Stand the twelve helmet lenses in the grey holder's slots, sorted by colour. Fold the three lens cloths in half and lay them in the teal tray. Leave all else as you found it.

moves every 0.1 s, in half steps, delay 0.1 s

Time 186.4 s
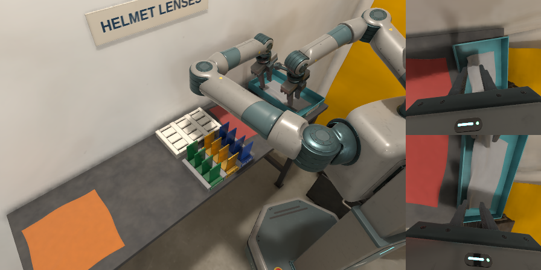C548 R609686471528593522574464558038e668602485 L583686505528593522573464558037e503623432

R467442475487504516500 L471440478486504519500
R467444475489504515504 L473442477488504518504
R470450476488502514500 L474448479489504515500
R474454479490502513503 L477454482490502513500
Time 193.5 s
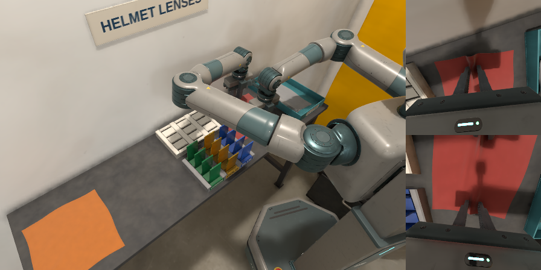C548 R564702442500600500587500549024e640620477 L542702479500600500587499550022e488625414

R504502498
R504502498498498501490 L502506499499500498490
R501504497498498501490 L502506499502500499490
R501504497498500501503 L502506499502500499490
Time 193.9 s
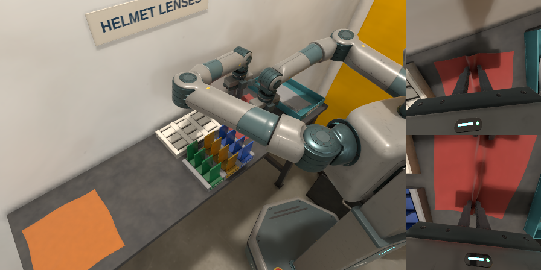C548 R564702442500600500587500550014e640620477 L542702480501600500587499549025e488625414

R501504497500500500500 L501504497
hold
hold
L504506500
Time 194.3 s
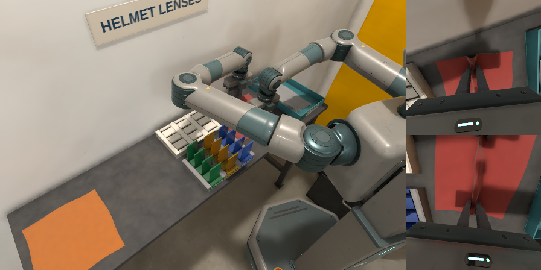C548 R564702442500600500587500550017e640620477 L542702479501600501587499549016e488625414

hold
R502504499500500500492 L504504500499500498492
hold
hold
hold
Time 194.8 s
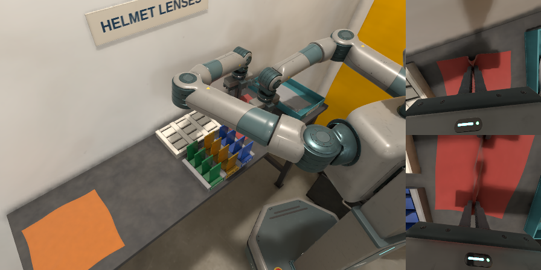C548 R564702442500600500587500550011e640620477 L542702479501600500587499549008e488625414

R501504497500500500495
R501504497500500500495
R501504497501500502495 L502506499
R504504498501500502495
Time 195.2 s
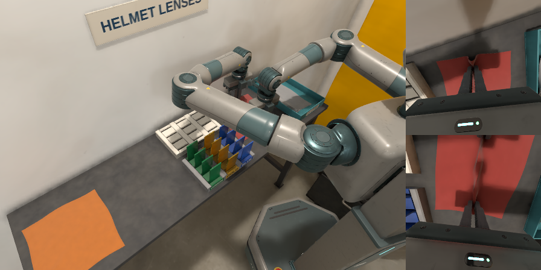C548 R564702442500600500587500550009e640620477 L542702479501600500587499549008e488625414

R504504498
L502504499
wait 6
L502506499
hold
hold
L502504499
hold
hold
hold
L502506499
hold
hold
L502504499
hold
hold
L502506499
hold
hold
L502504499
hold
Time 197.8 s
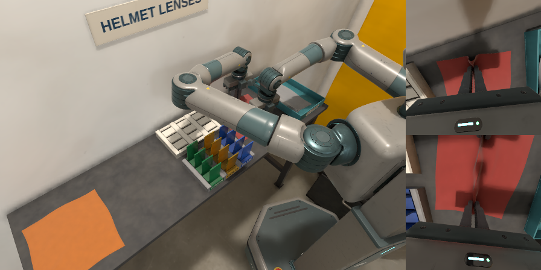C548 R564702442500600500587500550009e640620477 L542701479502600500587499549008e488625414

hold
hold
hold
hold
hold
hold
L502506499
hold
hold
L502504499
hold
hold
hold
hold
hold
hold
hold
L502506499
hold
hold
L502504499
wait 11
R502500499 L502500499
R502494499 L502494499
R502486499 L504486498
R501478497 L504478500
R503472497 L504472498501500502495
R503470497 L502468499
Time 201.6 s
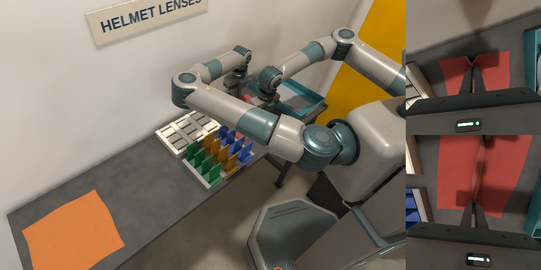C548 R564699442499600500587500550009e640618477 L542699479502600500587499549002e488624414

R504466498 L502466499
R502464499 L502464499
R503460501 L502460499
R502458499 L504456498
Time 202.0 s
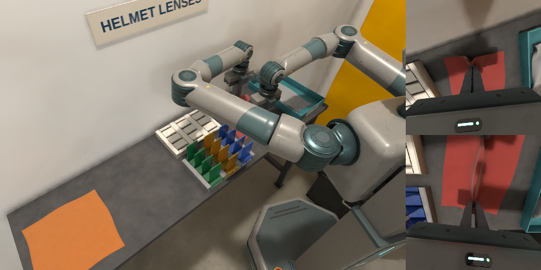C548 R564693442500600500587500550009e641615477 L542693479501600500587499549002e488622413

R502454499499500498500 L504452498
R502450499 L504452498
R502448499 L502448499
R501446497 L502446499
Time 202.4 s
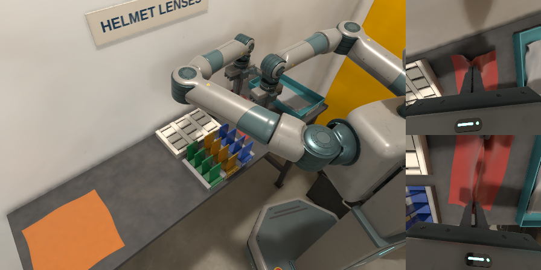C548 R564686442500600500587500550009e641611476 L542686479501600500587499549002e488618413

R504446498 L502446499
R504448498 L504448498499500503500e509470505
R502450499 L504450498
R502454499 L504454498
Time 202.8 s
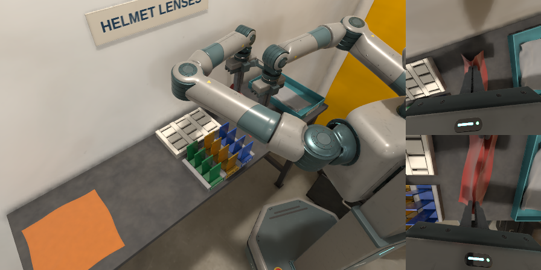C548 R564677442500600500587500550009e642606476 L542677479500600500587500549002e489613413

R502456499 L504456498
R501460497 L502458499
R503464497 L501462497
R504466498 L501466497
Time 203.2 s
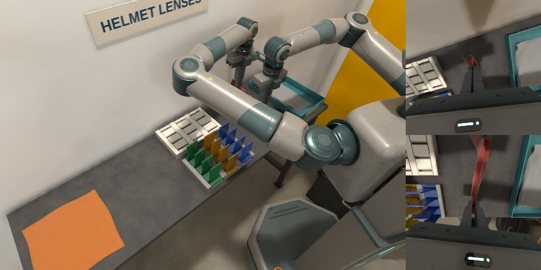C548 R564670442500600500587500550009e642602475 L542670479500600500587500550002e490610413

R502468499 L504470498
R502472499 L504472498
R502476499 L504476498
R504480498 L502480499
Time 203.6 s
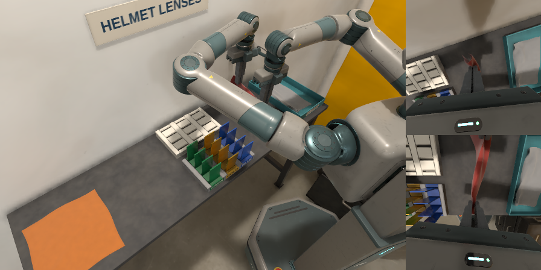C548 R564666442500600500587500550009e642600474 L542666479500600500587500549002e490608413

L502486499
hold
hold
hold
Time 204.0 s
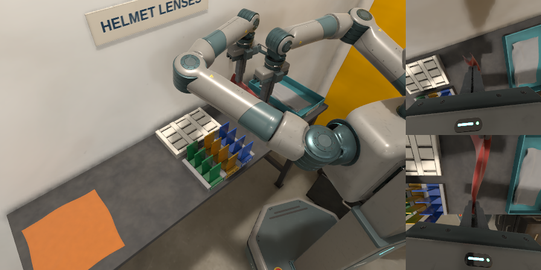C548 R564664442500600500587500550009e642599474 L542664479500600500587500549002e491608413

hold
hold
R507496501 L507496501500498500500
R510492504 L510492504
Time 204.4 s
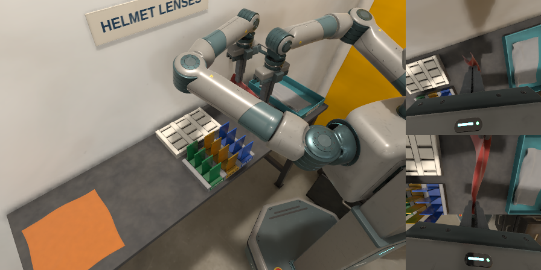C548 R564664442500600500587500550009e643599474 L542664480500600500587500550002e491608414

R514490507 L516490506
R517488508 L517488508
R520488511500498500500 L519486509501498502500
R523486512 L520486511
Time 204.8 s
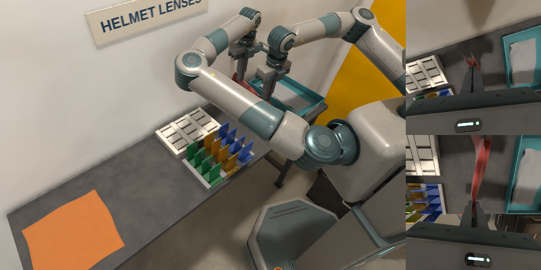C548 R566663444500600500586500550009e645598475 L545663481500600500586500550002e492607416

R525486513 L523484512
R528484514500498500500 L525484513500498500500
R529484516 L526482515
R532482519500498500500 L529482516
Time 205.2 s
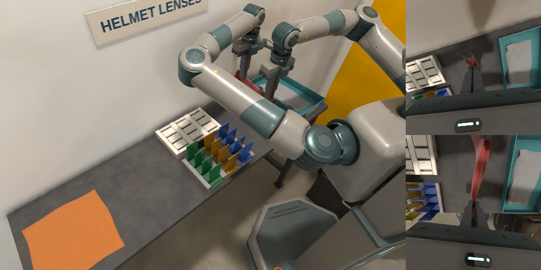C548 R570661446500600500586500551009e649597477 L548660483500600500586501552002e495605419

R533482521500498500500e533490512 L531482517502498499500
R535482522 L535482520
R538484523500498500500 L535484522502496499500e530484531
R541484524 L538484523
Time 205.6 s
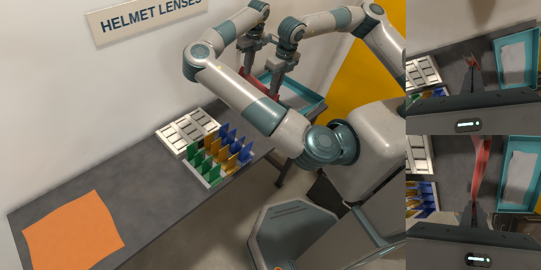C548 R575658450500600500585500552009e655595479 L553658487500600500585500552002e499603423

R544486527500498500500 L540488527500496500500
R547488530500496500500 L542490528
R550494531 L545494529500496500500
R551496533500496500500 L547494530
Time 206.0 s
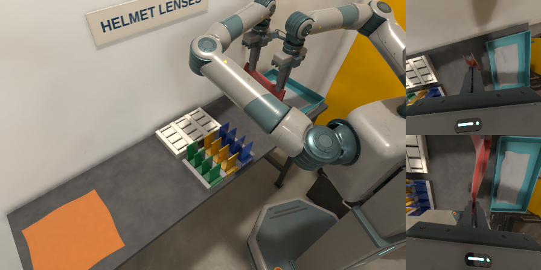C548 R583656455500600500584500554009e663595482 L560656492500600500584500554002e505601428

R553498532 L550498531500496500500
R551498533502496499500 L550498531
R553500532 L550500531503496501500
R551500533 L550500531
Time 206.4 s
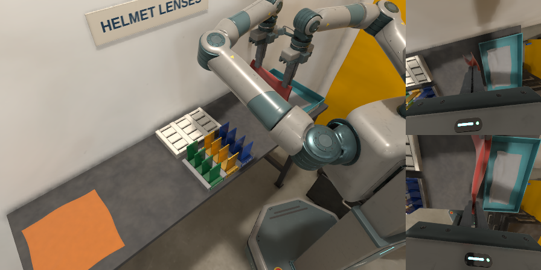C548 R591656461500600500583500555009e672597485 L568656497500600499583500556002e512601435

R551500533500498500500 L548498532
R551498533500498500500 L548498532500498500500
R554500534500496500500 L549498533500496500500
R554500534e556508509 L548500532
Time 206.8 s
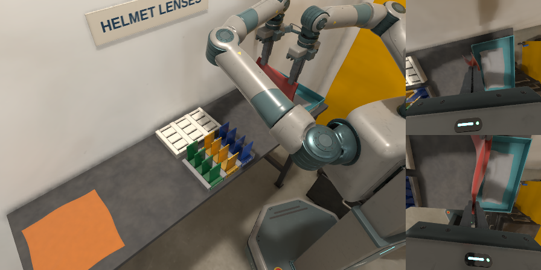C548 R599656467500600500583500556009e681598487 L575656503500600500582500557002e519600440

R554500534e555508507 L550500531502496499500e551496533
R551500533500498500500e553508506 L550500531
R551498533e553510506 L548498532502496499500
R551500533500496500500 L548500532
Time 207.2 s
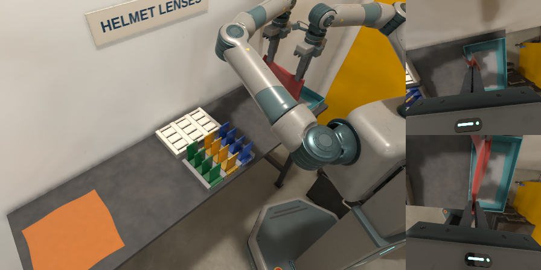C548 R608657473500600500582500558009e691599488 L584657508500600500581500558002e527599445

R551500533 L548500532
R551500533 L548500532500498500500
R550500531501498497500 L548500532
R551500533 L548500532502496499500
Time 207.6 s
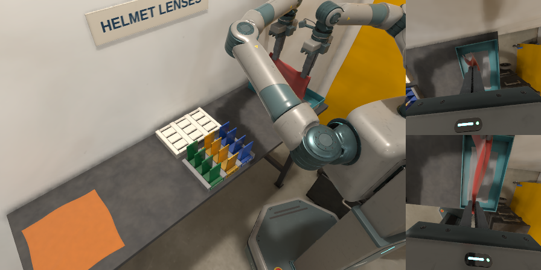C548 R616657478500600500581500559009e700601489 L591657514500600499580500560002e536600450

R551500533502496499500 L548500532503496501500
R549500533500496500500 L547500530
R549500533 L547502530501496502500
R548502532500496500500 L547506530500496500500
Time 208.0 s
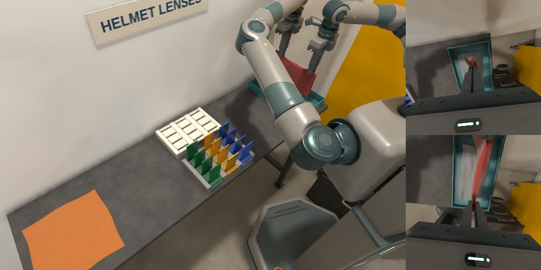C548 R625657484500600500580500561009e708603488 L600657520499600500579500561002e546600454

R548508532e548512495 L543512529
R546514531 L540520528502498499500
R541524526 L534528524
R534530523 L528534521
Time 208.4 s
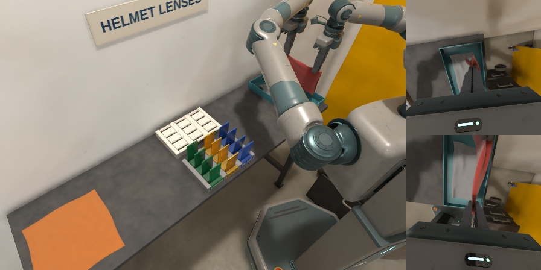C548 R632659490500600500579500562009e716606487 L607660525500600500578500562002e556603457

R528538519 L522538515
R520540516 L515540511
R515542511 L512540508
R512540508 L509538505
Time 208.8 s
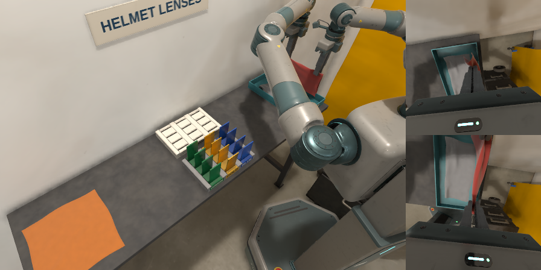C548 R637666493500600500579500562009e720610488 L610667528500600500578500562002e560607459

R505536502503500497500 L499536498503500497500
R496534495505498496500 L492530491504500494500
R486528488506498493500 L484524487506500493500
R482522484506500493500 L480520484505500491500
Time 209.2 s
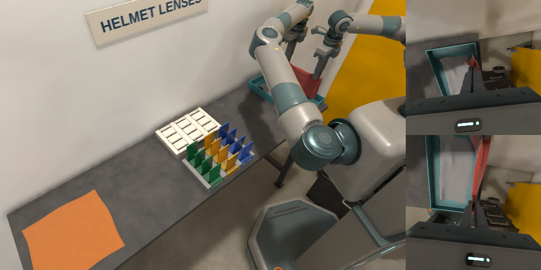C548 R637673493502600502578498562009e720614488 L610673527502600502578497562002e555610459

R482518484506500493500 L482518484506500493500
R485518485504500494500 L484516483504500494500
R485516485504500494500 L487512486504498494500
R486514487 L487512486504500494500
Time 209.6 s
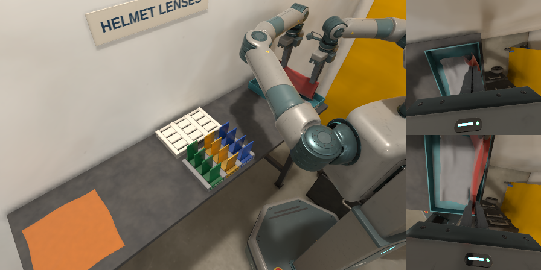C548 R634676491506600504578493562009e715614489 L607676525505600505578493562002e548612457

R486512488505500496500 L489510489
R489510489503500497500 L489510489503500497500
R492506492
hold
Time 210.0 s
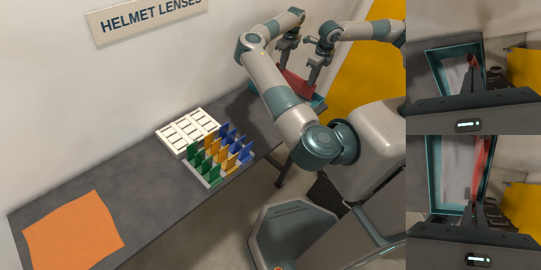C548 R632678490508600506578490562009e712614490 L605678524507600506578490562002e543613456

hold
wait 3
R498498496 L497498497
hold
hold
